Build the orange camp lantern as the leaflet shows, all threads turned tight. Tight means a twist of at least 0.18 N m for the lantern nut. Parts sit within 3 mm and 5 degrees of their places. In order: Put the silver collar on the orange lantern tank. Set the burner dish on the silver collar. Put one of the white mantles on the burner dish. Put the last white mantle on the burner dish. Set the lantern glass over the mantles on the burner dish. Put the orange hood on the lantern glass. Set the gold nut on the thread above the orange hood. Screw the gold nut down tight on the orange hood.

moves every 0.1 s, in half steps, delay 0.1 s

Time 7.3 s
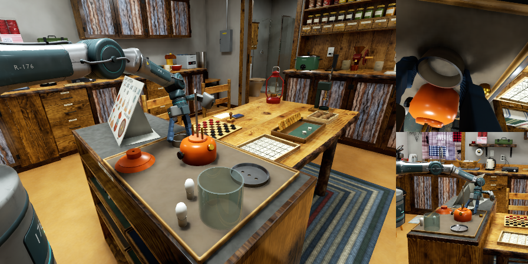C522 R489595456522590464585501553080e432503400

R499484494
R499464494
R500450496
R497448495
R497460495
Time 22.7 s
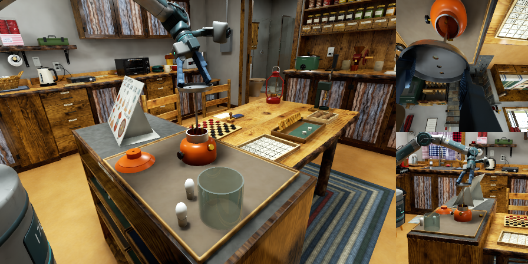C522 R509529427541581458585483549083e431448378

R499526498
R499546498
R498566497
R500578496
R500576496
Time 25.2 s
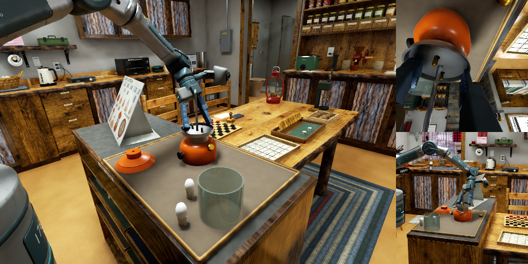C522 R509566427540581457585483549073e436464386

R497408490
R495388484
R494384475
R492396456
R489422435
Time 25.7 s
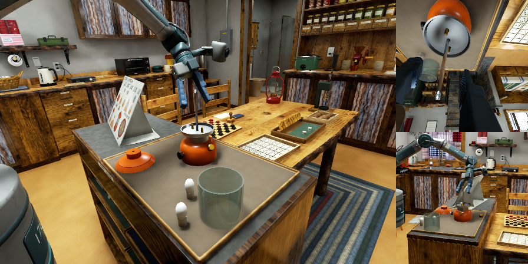C522 R508542424541581458585482549073e432450379

R483466414499498503500
R478510401500496507467
R479546399501492513500
R479568403503488517500
R479582410503486517500
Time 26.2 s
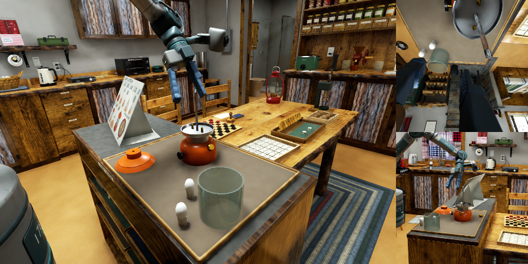C522 R503537402539583460584486553059e427433364

R479586415503484517500
R480588421504484519500
R480590424506484517500
R480592428505484516500
R483586433504486514500
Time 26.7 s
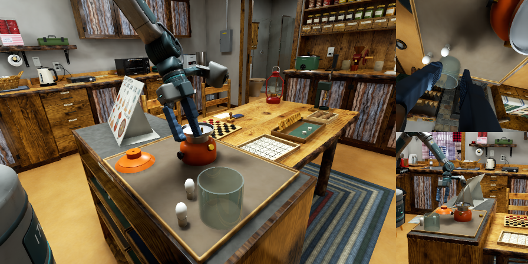C522 R498561380530590468577497564040e432431356

R485568448503492510500
R490546464503496505500
R493522481
hold
hold
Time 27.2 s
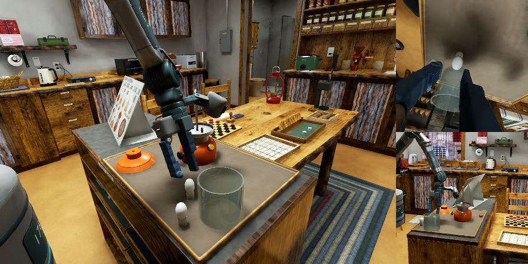C522 R494577367525593473572501570040e440435354

hold
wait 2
R498498501
hold
R498498501
hold
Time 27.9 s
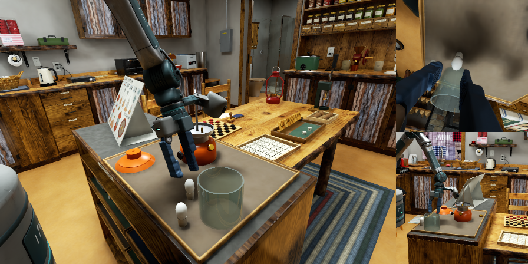C522 R494577368525593473572501570040e440435354

hold
R499514498
R499528498
R499540498
R499542498
R497536499
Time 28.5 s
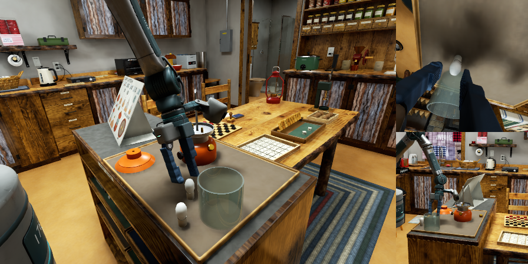C522 R495583368525593473572501570040e442439357

R497524499500500500489
R495512496
R493502492
R493498492
hold
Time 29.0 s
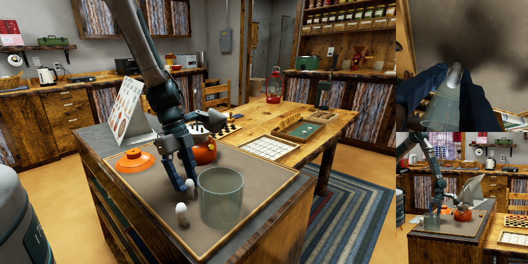C522 R494589367525593472572501570029e445443359

R497498499
R498498501500500500493
hold
R499494498
R498474497
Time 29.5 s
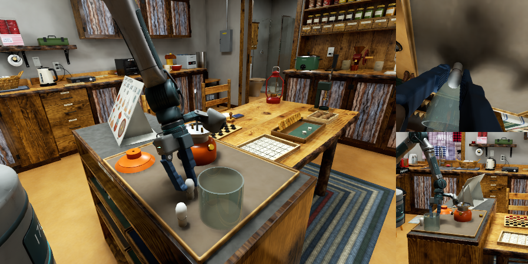C522 R493589367525593473572501570025e445443359

R498452497
R499442498
R497448499
R497470499
R499490498
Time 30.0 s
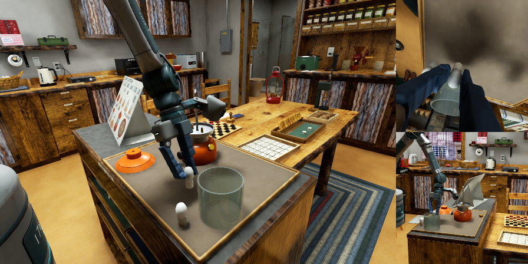C522 R493579367525593473572501570025e440435355

hold
hold
R497474507
R495446519
R490422541
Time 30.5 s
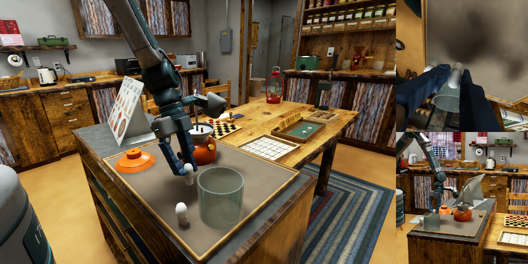C522 R494576368525593473572501570025e439434354

R485410560
R484408578
R483412585
R484416589
R486418593
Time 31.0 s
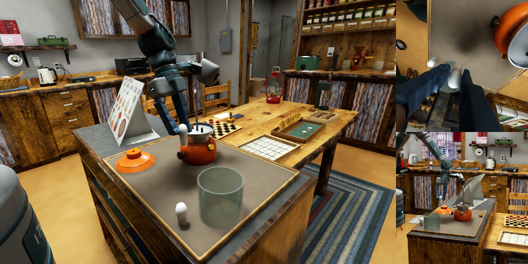C522 R491553385525593472572501570025e426426353

R485422595
R487428599
R490436604
R494446606
R500470600499500498500
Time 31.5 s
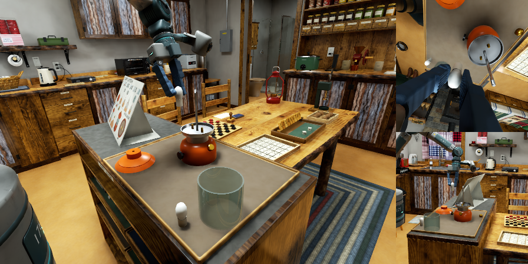C522 R487533412525593472572501570025e422428361

R507498589
R520542560
R533576527
R536594494
R535594477
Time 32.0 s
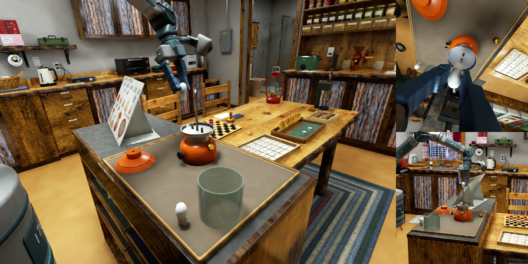C522 R491538433525592471572502570025e426443376

R522576478
R509552488
R501524495
R500506496
hold
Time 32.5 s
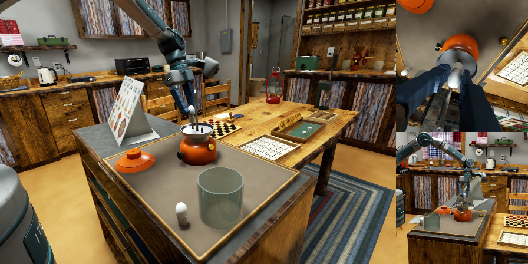C522 R496556430526592471572502570025e431449379

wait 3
R500498496
hold
R500496496
R500496496
hold
hold
R500502496
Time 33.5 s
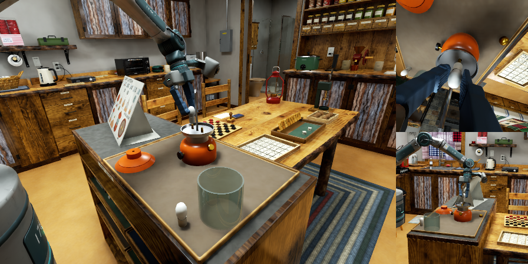C522 R496556429526592472572501570025e432449378

R500510496
R500516496
R499520498
R499520498
R499518498
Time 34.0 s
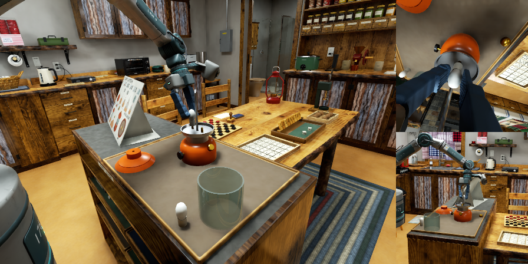C522 R496560429526592472572501570025e432450379

R500510496
hold
hold
hold
R499498498501500502509
hold
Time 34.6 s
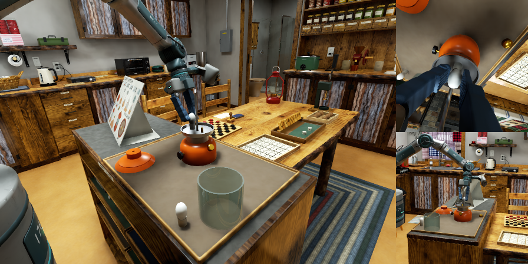C522 R496562429526592472572501570025e433452380

R501498497500500500500
hold
hold
R498496497
R499490498
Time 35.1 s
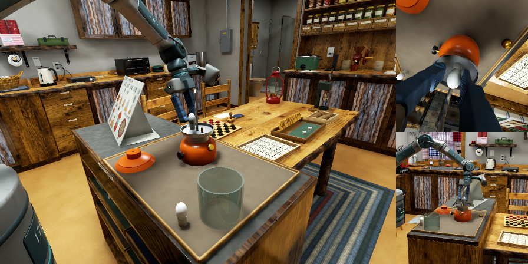C522 R496563429525592472572502570034e433452380

R499478503
R497458507
R492434507
R480420494
R461420474
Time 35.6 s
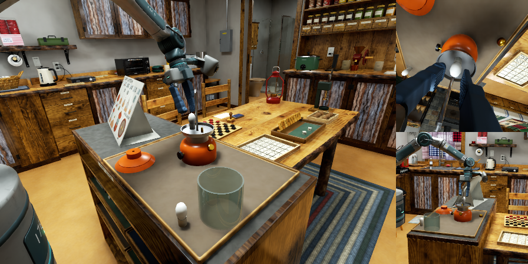C522 R495552431525593472572501570034e431449379

R449438447500500500506
R443462417501498502500
R450488397502494503500
R461506388503492505500
R473522385503490505500
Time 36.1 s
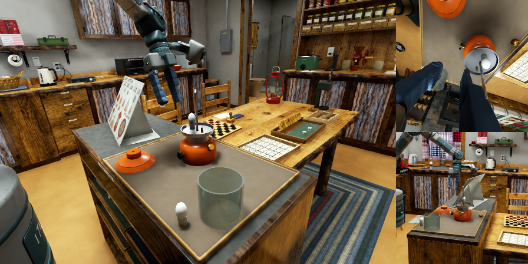C522 R481542412526593474569501572040e421430364

R486532384501490506500
R497538387501490506500
R506542389503490505500
R512546392503490505500
R520550394503490505500
